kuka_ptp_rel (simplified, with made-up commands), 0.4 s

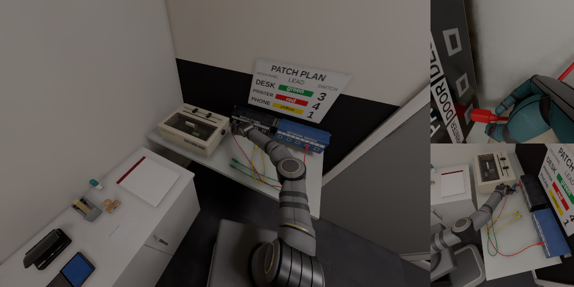R joints 13 84 68 54 96 -28 19, 743 217 74, 88 47 -7, -9 2 -100, 8, tips 13 25 104, 13 54 106, 5 36 61. Torso joints 523. Base. Camera 17 176 693, 65 14 -75, 21 -98 0

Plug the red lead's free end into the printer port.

PTP_REL {A1 0.07, A2 0.30, A3 0.46, A4 -0.62, A5 0.52, A6 -0.24, A7 -1.17}
GRIP(0.0)
SET_thumb({thumb_x -0.2, thumb_y 6.9, thumb_z -0.4})
SET_index({index_x 1.7, index_y -9.1, index_z 0.4})
